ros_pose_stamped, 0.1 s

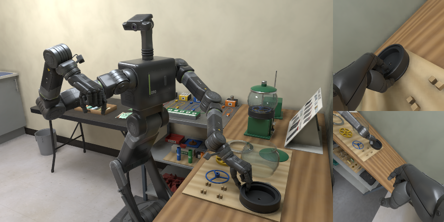R 262 -508 404, 0 0 -100, 88 48 0, 36, tips 15 12 125, 15 81 126, 6 44 74, -10 41 66, -21 39 60. L 644 -79 35, 27 1 -96, -96 -4 -27, 4, tips 15 -34 124, 16 -63 125, 7 -44 70, -10 -40 62, -21 -39 55. Base. Camera 1093 -967 718, -67 66 -33, 71 70 -2
right_pose: {position: {x: 0.2620, y: -0.5081, z: 0.4036}, orientation: {x: -0.510, y: -0.860, z: -0.001, w: 0.001}}
right_gripper: {position: 0.0358}
right_thumb: {thumb_x: 0.0150, thumb_y: 0.0118, thumb_z: 0.1247}
right_index: {index_x: 0.0154, index_y: 0.0814, index_z: 0.1258}
right_middle: {middle_x: 0.0063, middle_y: 0.0437, middle_z: 0.0740}
right_ring: {ring_x: -0.0096, ring_y: 0.0405, ring_z: 0.0659}
right_little: {little_x: -0.0209, little_y: 0.0387, little_z: 0.0598}
left_pose: {position: {x: 0.6445, y: -0.0787, z: 0.0353}, orientation: {x: -0.715, y: 0.686, z: -0.095, w: 0.099}}
left_gripper: {position: 0.0038}
left_thumb: {thumb_x: 0.0154, thumb_y: -0.0345, thumb_z: 0.1237}
left_index: {index_x: 0.0158, index_y: -0.0626, index_z: 0.1250}
left_middle: {middle_x: 0.0067, middle_y: -0.0439, middle_z: 0.0698}
left_ring: {ring_x: -0.0098, ring_y: -0.0401, ring_z: 0.0617}
left_little: {little_x: -0.0206, little_y: -0.0393, little_z: 0.0552}
base: {forward: 0.0000, left: 0.0000, turn_left: 0.000}

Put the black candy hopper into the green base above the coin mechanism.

right_pose: {position: {x: 0.2619, y: -0.5081, z: 0.4036}, orientation: {x: -0.510, y: -0.860, z: -0.001, w: 0.001}}
right_gripper: {position: 0.0357}
right_thumb: {thumb_x: 0.0157, thumb_y: 0.0111, thumb_z: 0.1247}
right_middle: {middle_x: 0.0063, middle_y: 0.0437, middle_z: 0.0739}
right_ring: {ring_x: -0.0097, ring_y: 0.0409, ring_z: 0.0658}
right_little: {little_x: -0.0206, little_y: 0.0386, little_z: 0.0599}
left_pose: {position: {x: 0.6445, y: -0.0789, z: 0.0361}, orientation: {x: -0.714, y: 0.686, z: -0.096, w: 0.100}}
left_gripper: {position: 0.0000}
left_thumb: {thumb_x: 0.0210, thumb_y: -0.0733, thumb_z: 0.1025}
left_index: {index_x: 0.0228, index_y: -0.0252, index_z: 0.1044}
left_middle: {middle_x: 0.0067, middle_y: -0.0439, middle_z: 0.0673}
left_ring: {ring_x: -0.0098, ring_y: -0.0401, ring_z: 0.0592}
left_little: {little_x: -0.0207, little_y: -0.0395, little_z: 0.0536}
base: {forward: -0.0001, left: -0.0001, turn_left: -0.001}
